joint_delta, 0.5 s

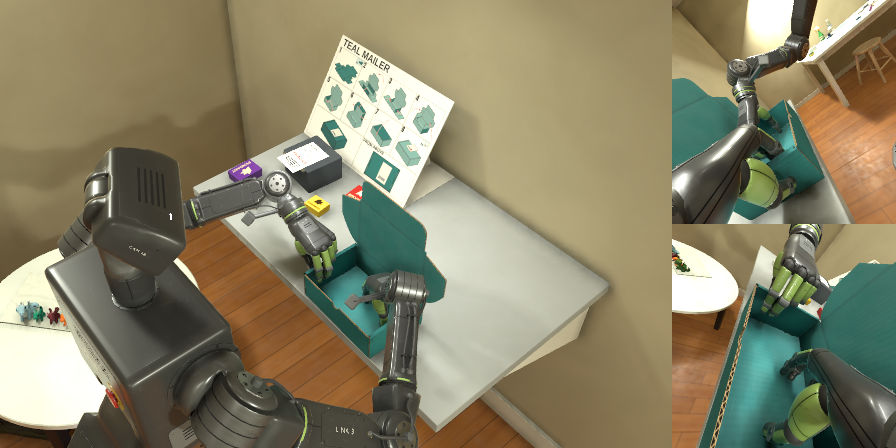R joints 43 18 -47 85 58 -70 -25, 508 -12 818, -1 1 -100, 39 92 1, 67, tips 15 6 125, 24 87 125, 6 88 125, -10 40 66, -21 39 59. L joints 35 36 -33 84 100 -76 -71, 465 137 845, 0 -34 -94, 0 94 -34, 5, tips 15 -33 124, 23 -53 125, 7 -54 125, -10 -41 60, -21 -40 55. Torso joints 414. Base. Camera -168 -710 2047, 45 55 -70, 77 -64 -1

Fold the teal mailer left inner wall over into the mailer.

R493497497487497513488499t500501500i500499500m500500500r500500500l500500500 L502498498495498498502495t500495499i500503499m499502499r500498496l500499497 B500500500
